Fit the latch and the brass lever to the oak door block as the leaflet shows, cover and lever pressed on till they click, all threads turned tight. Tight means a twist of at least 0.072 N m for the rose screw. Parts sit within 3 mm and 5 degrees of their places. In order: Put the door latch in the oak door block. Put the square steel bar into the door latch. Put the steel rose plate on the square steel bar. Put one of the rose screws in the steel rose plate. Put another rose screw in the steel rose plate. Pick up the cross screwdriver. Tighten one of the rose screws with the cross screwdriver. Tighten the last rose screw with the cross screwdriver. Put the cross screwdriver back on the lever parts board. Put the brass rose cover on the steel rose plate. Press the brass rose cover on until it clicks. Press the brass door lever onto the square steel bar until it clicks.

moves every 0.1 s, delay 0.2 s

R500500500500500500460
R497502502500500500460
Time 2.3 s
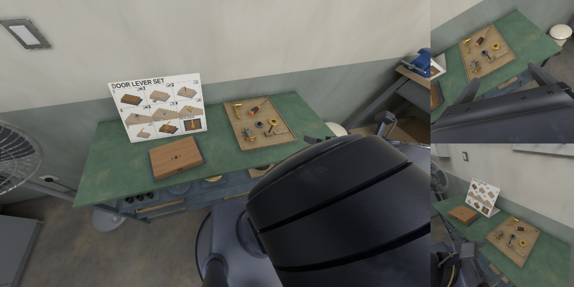C555 R593601325503567574600500497110e520527253

R493506506500499500460
R484513512500497500500
R474520518500495500500
R466526522500494500460
R461530525500494500460
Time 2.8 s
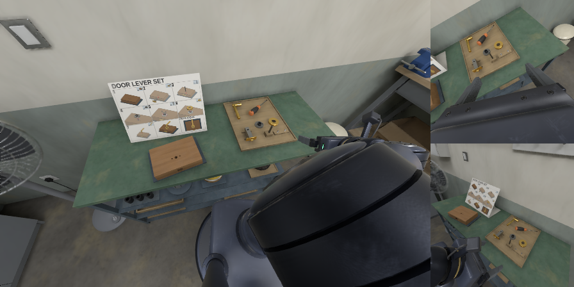C555 R587605329501567574600500500096e521527252

R459531526500494500460
R457532526500493500463
R457533526499493500500
R458533526499493500500
R464531523499493501500
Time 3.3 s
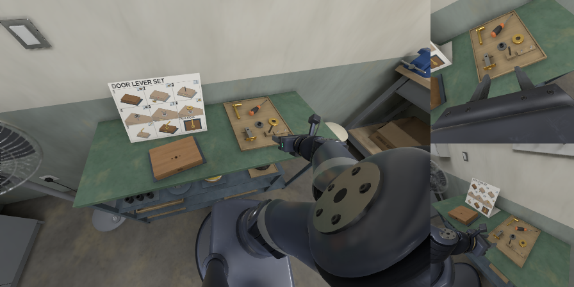C555 R565622343492567573599499512051e530525250

R473529519499494501500
R483525514499496501500
R491520510
R497514507
R499510505
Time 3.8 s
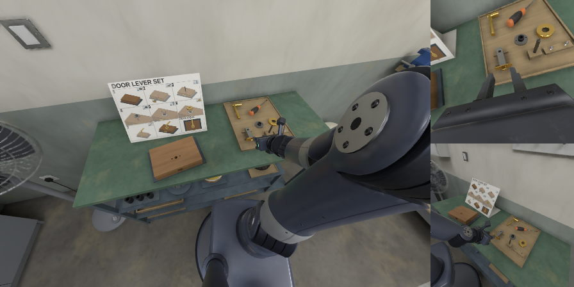C555 R550637353484569570598500522036e543525269

R500506503
R500503501
R500501500
R500500500
hold
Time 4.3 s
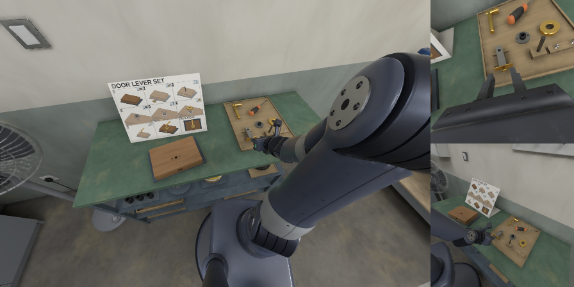C555 R550641355484569570598500522036e546526277

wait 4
R500507503
R499515507
R498520510
R498520509
R499518508
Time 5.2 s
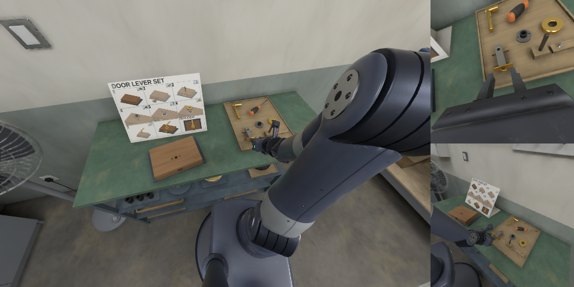C555 R549646357484569570598500522036e548527283

R499515508
R499513506
R499510505500499500500
R500507504
R500505502
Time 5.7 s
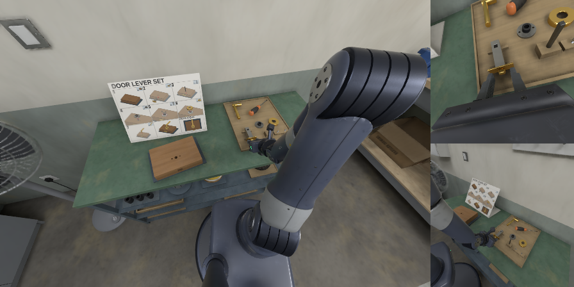C555 R548655361484569570598500522036e551532297

R499503501
hold
R500500500
R500500500500500500464
hold
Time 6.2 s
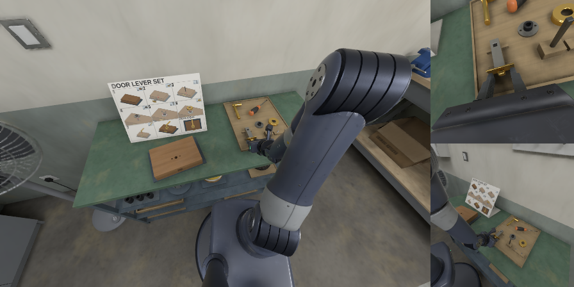C555 R548657362483569570597500523036e552534301

hold
hold
hold
hold
hold
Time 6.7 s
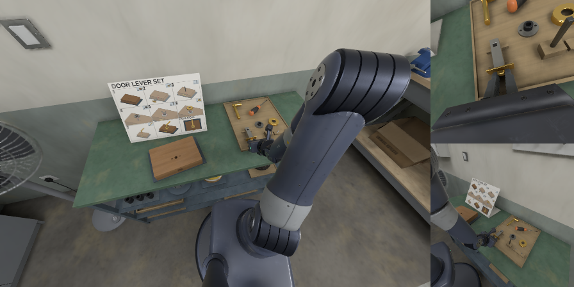C555 R548657363484569570597500523015e552534301

hold
R500493500
R499486499
R493478493498500499500
R485474485495500498500
R473478473493501497500
R462485462491502495500
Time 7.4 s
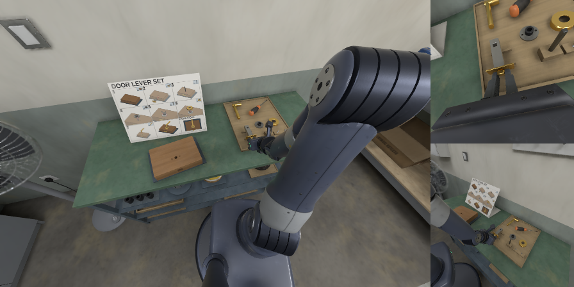C555 R546650360484571568597500523015e549531293

R458492457491503495500
R459495456492503496500
R459498455493502497500
R460500456495502497500
R462501459497501498500
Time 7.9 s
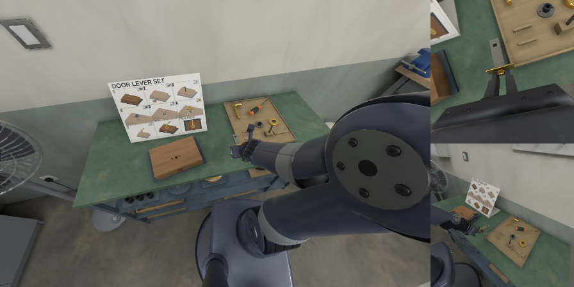C555 R526643339495582557598494518015e540524264

R464501459498500499500
R464502458
R465504458500498501500
R465506459501496502500
R465508460503494503500
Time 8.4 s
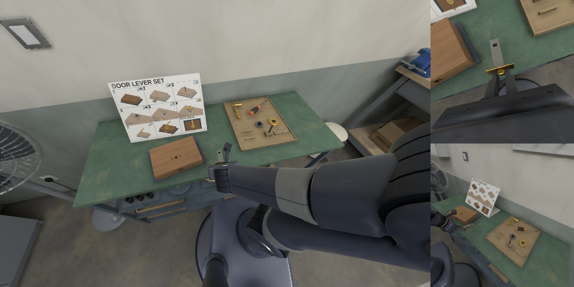C555 R506643317499583555598491517015e545524256

R465511462504493504500
R464514465504491505500
R463514467506490506500
R461514469508489506500
R465513481507490506500
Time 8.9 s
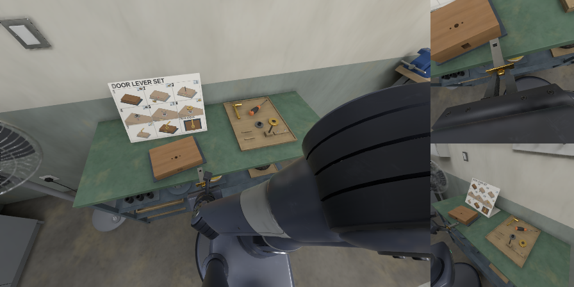C555 R487648297485578561596496528015e532525262

R471513494505493505500
R480511504503496503500
R490508510
R497505509
R500502504
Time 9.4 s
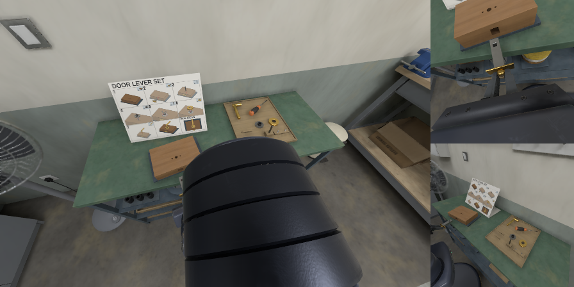C555 R472654292471569566591500540015e507531256

R501500501
hold
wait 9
R501500508501500500500
R500500515
R500500515501500500500
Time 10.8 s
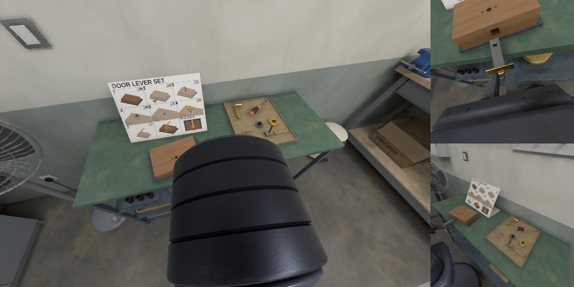C555 R471655294471569566591500540015e504532257

R499499511
R498499508
R498499507
R498499506
R498499506
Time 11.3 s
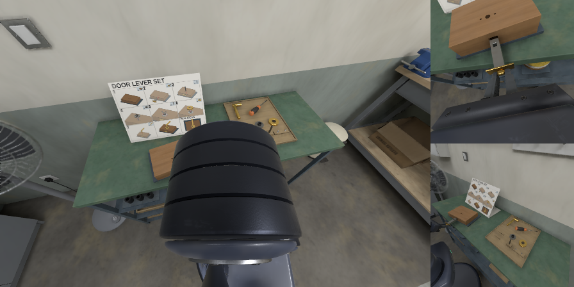C555 R470656300471569567591499540015e503532262

R497499509
R496499512
R495499514
R494499516
R494499517
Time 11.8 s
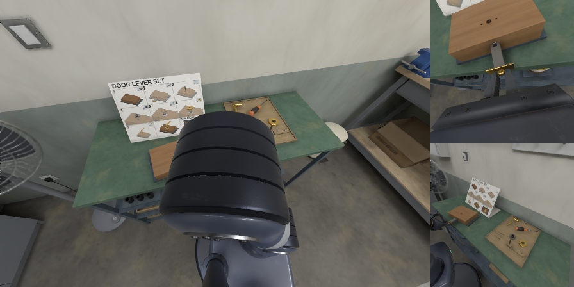C555 R468655305471569567591499541015e502532265

R494499517
R494499516
R495499515
R496499512
R497499510
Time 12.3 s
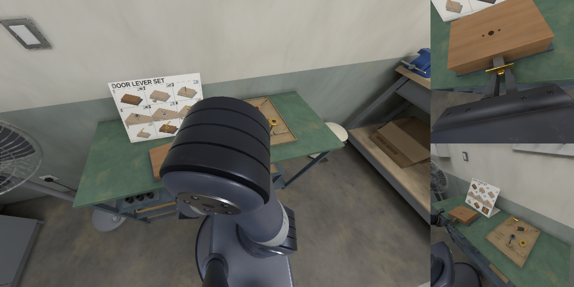C555 R464656314471569566591499541015e502533270

R498499507501500500500
R499499505
R500499503
hold
hold
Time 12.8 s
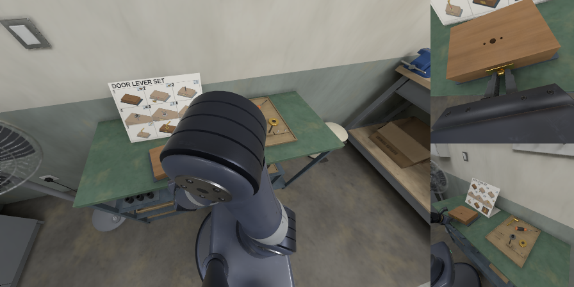C555 R462655318471569567591499541015e501534273

R501499500
hold
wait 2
R501500501500500500515
hold
hold
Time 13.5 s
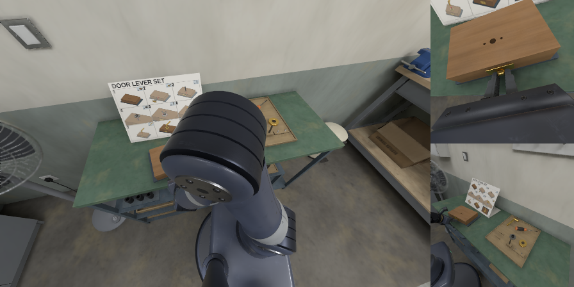C555 R462655318471569567591499541015e501534273

hold
hold
hold
R503495496
R506489491
R509484486
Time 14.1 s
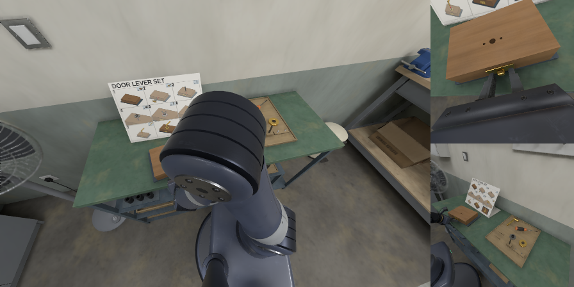C555 R462655318471569567591499541030e501534273

R514481485
R528480497498502499500
R542480513496503498500
R549485525496504498500
R552489530497504498500
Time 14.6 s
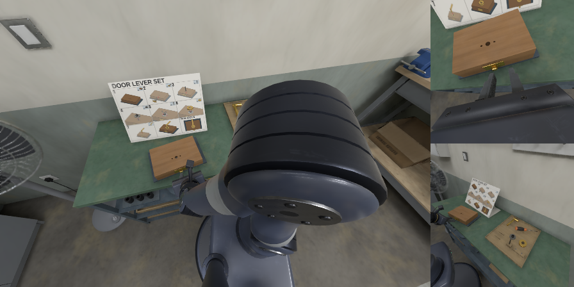C555 R472646315473570566592498539030e516528267

R553491532498505498500
R554491533498505498500
R554491533498505498500
R554491532499505498500
R554491531500505498500
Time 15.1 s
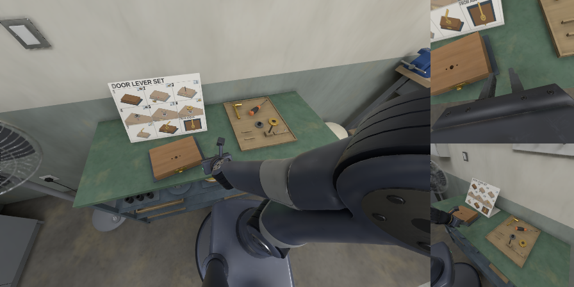C555 R500640331480575563595498532030e539524262

R555492531501505498500
R556492530501504499500
R556493529500504500500
R557494528501503500500
R557495526501502500500
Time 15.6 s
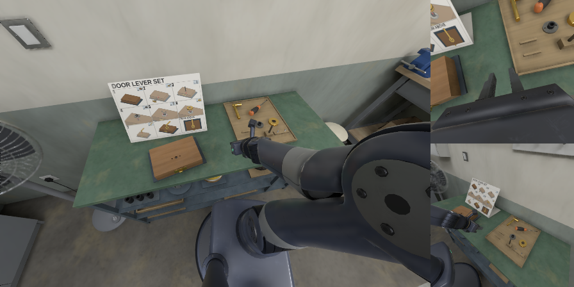C555 R529636347486575564597497525030e541524258

R557495526502502501500
R556495526503502502500
R555497525503502502500
R552500524503502501500
R541506523504501501500
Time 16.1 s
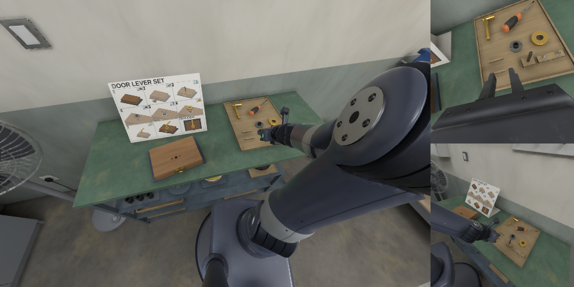C555 R559633361486573567598499522030e544525271

R527511521503500501500
R513513516
R504512511501501500500
R500507505
R499503502
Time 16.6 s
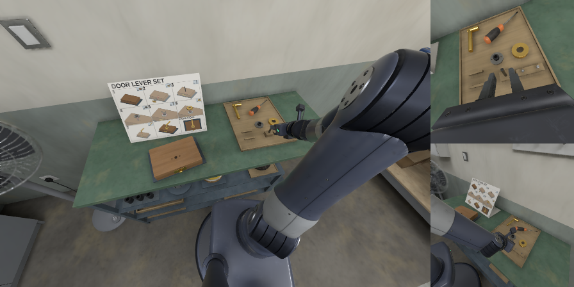C555 R574638371485569570598500521030e556529286

hold
hold
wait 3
R499500499
hold
hold
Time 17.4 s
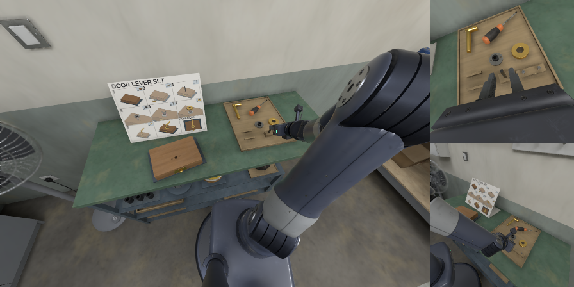C555 R574639373485569571598500520030e557530289

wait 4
R499504502
R499508505
R499510507500501500500
R499510507
R498510507500501500500
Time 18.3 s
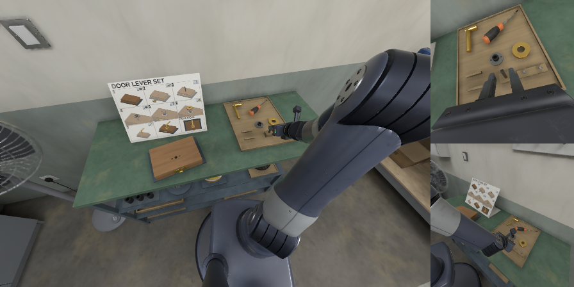C555 R574641374485569571598500520030e558531291

R499508505
R499505503500501500500
R500503502
hold
hold
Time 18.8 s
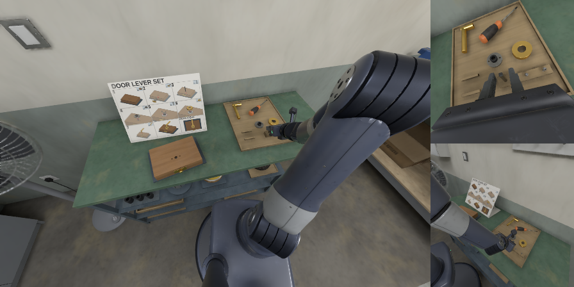C555 R573646377486569571598500519030e560534296

hold
R500499499500500500470
hold
hold
R500500500
hold
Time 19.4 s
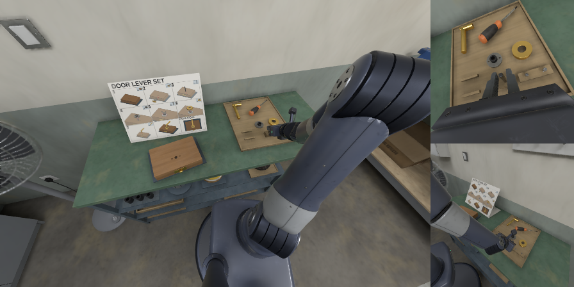C555 R573646377487569571598500518015e560534296

hold
hold
hold
R500494500
R500486499
R499477499
